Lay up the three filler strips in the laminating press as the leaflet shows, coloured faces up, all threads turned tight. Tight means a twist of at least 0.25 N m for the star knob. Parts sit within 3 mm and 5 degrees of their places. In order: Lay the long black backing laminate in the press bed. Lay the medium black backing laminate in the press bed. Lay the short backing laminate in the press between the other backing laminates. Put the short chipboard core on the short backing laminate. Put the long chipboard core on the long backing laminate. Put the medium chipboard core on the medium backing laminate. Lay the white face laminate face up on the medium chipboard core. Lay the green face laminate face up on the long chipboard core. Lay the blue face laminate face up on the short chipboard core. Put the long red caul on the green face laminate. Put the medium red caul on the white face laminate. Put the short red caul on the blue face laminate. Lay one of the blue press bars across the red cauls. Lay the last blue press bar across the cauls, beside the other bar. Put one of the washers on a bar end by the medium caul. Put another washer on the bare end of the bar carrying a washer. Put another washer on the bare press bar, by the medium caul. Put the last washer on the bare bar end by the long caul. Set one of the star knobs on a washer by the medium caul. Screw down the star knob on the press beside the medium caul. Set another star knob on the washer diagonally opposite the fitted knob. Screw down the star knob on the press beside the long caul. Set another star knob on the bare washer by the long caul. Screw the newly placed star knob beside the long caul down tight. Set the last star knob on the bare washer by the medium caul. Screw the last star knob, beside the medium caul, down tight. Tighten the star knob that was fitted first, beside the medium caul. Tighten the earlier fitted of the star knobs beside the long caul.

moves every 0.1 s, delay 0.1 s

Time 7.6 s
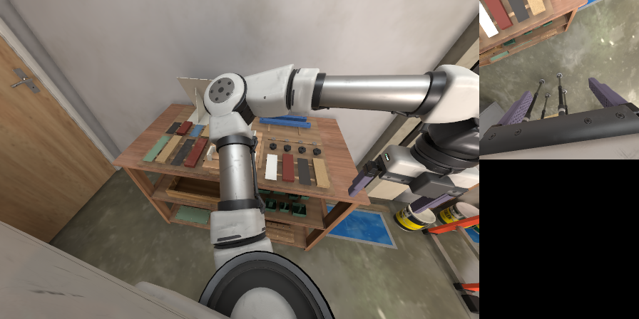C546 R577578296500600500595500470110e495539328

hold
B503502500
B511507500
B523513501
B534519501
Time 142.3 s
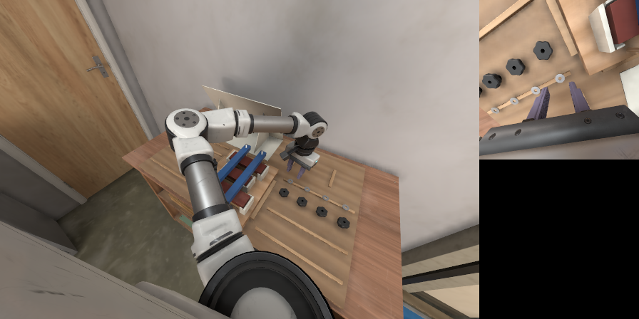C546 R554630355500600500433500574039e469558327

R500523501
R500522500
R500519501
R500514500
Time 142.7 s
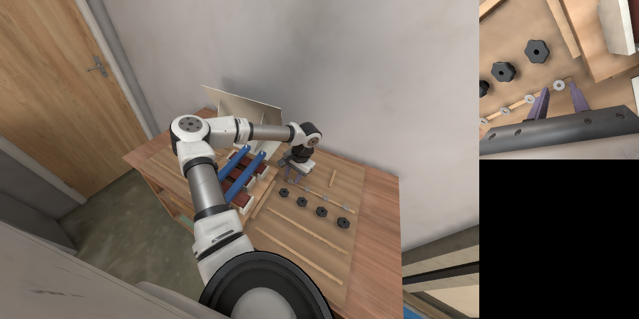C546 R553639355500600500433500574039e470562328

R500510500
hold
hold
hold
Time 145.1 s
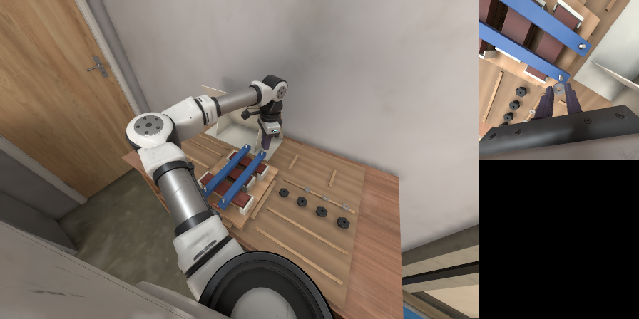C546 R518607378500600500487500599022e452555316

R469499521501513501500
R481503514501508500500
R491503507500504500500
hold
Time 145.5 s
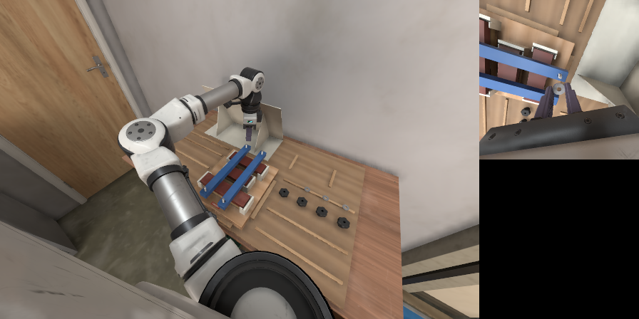C546 R506607386500600500504500600022e451557315

R500500500
hold
R500501500
R500506500501500500500
R500512500
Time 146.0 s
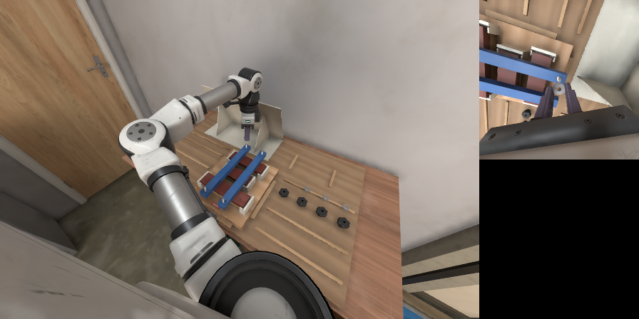C546 R505608386500600500504500600022e451557315

R499514500
R499514500
R500511500
R500508500
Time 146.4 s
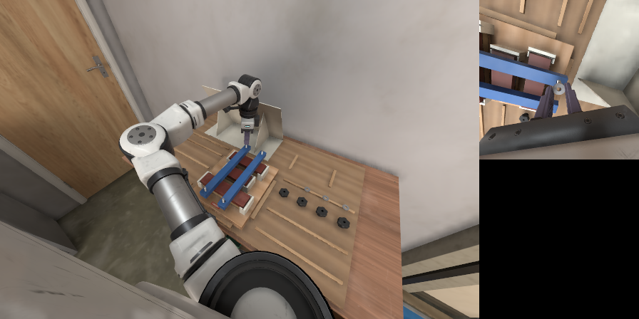C546 R505613386500600501504500600022e450560315

R500504500
hold
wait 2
R500501500
R500502500
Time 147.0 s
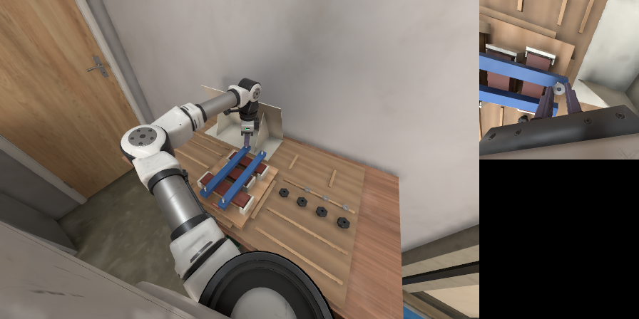C546 R505615386500600501504499600022e450560315

R500504500
R500505500
R500506500
R500506500
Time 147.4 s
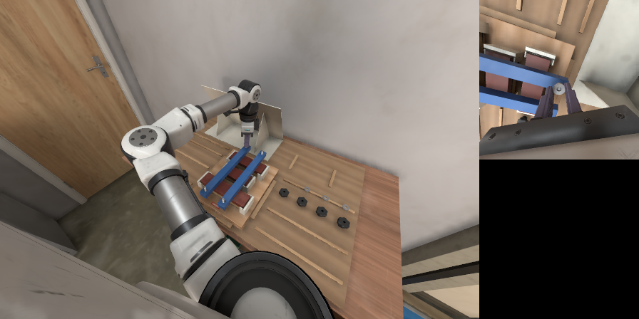C546 R505617386499600501504499600022e450561315

R500505500
R500505500
R500505500
R500504500
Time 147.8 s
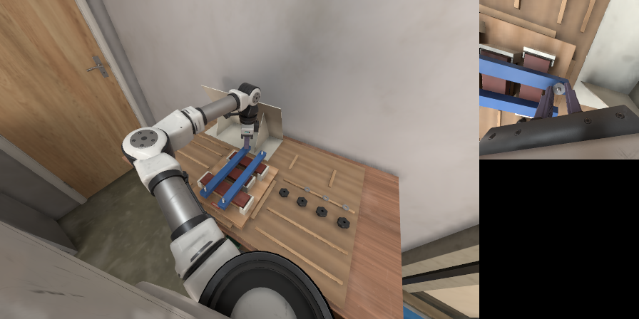C546 R505619386500600501504499600022e449562315

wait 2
R500500500
hold
R500500500500500500517
R500500500499500499500
hold
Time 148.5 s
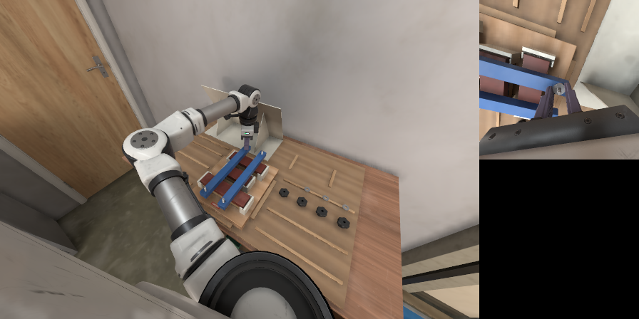C546 R505620386500600501504500600022e449563316

hold
hold
hold
hold
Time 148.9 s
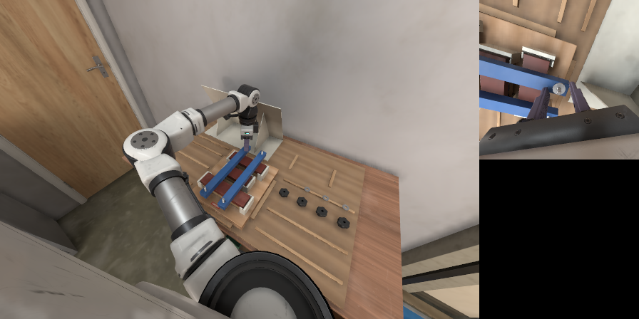C546 R505620386500600500504500600039e449563316

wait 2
R500489500
R503478498501499501500
R519476487501493501500
R537481475500487500500
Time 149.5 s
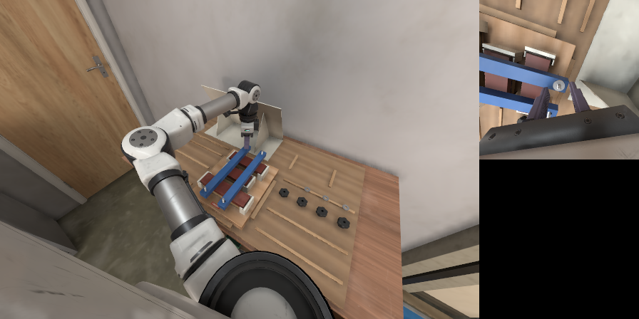C546 R507614385500600501502499600039e450559315

R547490469499484500500
R550499467499483500500
R551504465500483500500
R552507465500483500500
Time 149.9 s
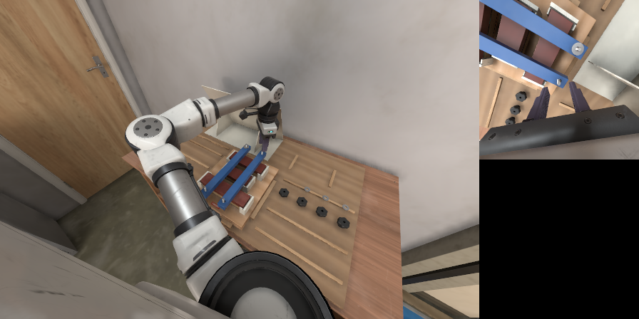C546 R527611372499600500478500598039e457554319

R552509465500483499500
R551511466500483499500
R550514466500483500500
R549516467499483500500
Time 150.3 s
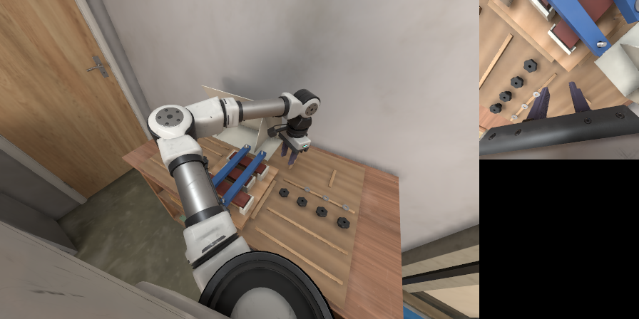C546 R550615357500600501454499589039e469552325

R543519471500484499500
R535521477500487499500
R523519485500490499500
R512515492500494500500
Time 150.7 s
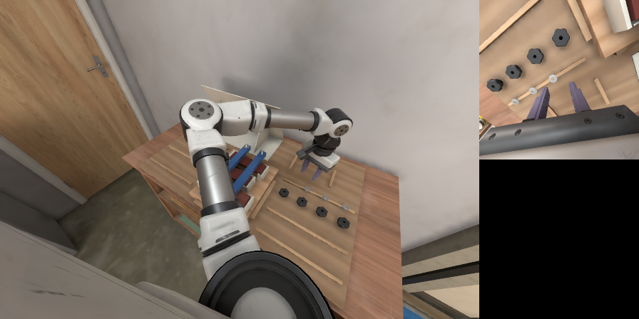C546 R568623346500600500436499577039e481553330

R504509497500497500500
hold
hold
hold
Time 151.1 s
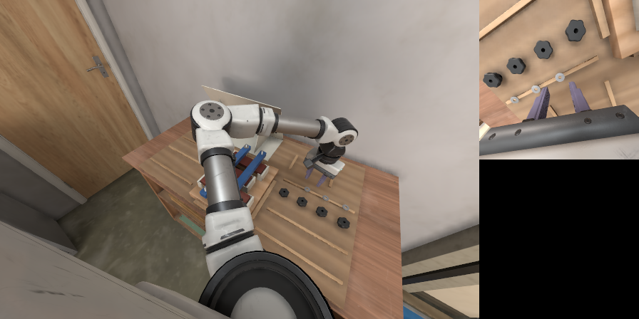C546 R570627344499600500433499574039e482554331

R500507501
R499516501499500499500
R499522501
R499524500
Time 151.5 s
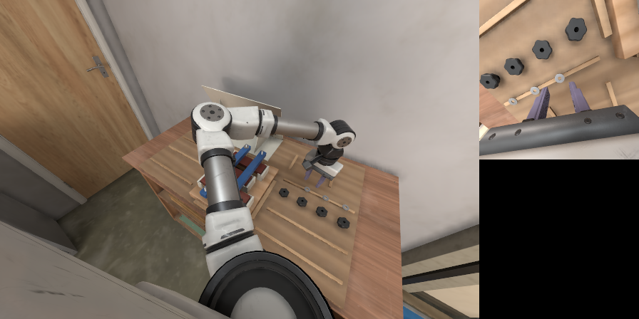C546 R569631345500600500433500574039e482557331

R500522500
R500518500
R500514500
R500510500
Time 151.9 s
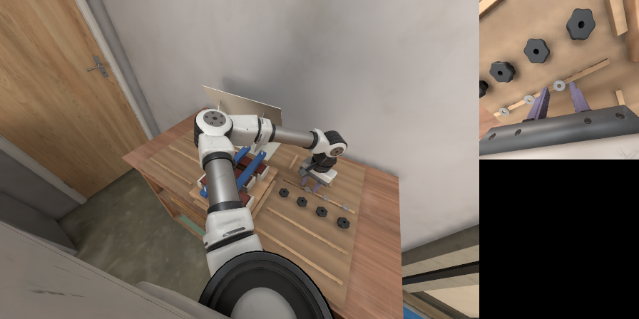C546 R569640345500600500433501574039e483561332

hold
hold
hold
R500500500501500500479
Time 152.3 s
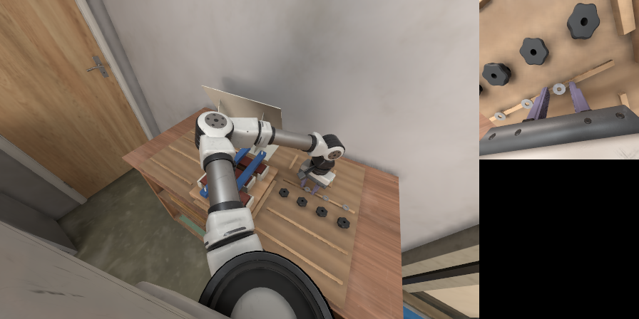C546 R569642345500600500433501574039e483562333

hold
hold
hold
hold
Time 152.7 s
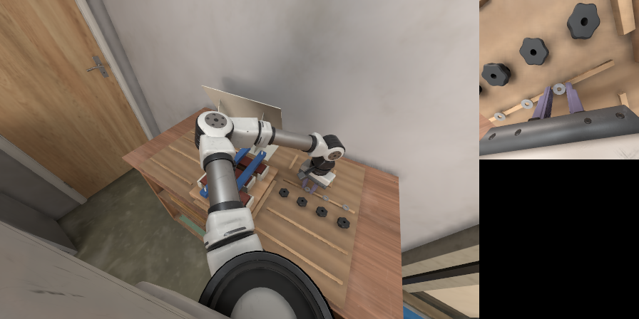C546 R569642345500600501433500574022e483562333

hold
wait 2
R500491500499500501500
R498481500e497494498
R488473498
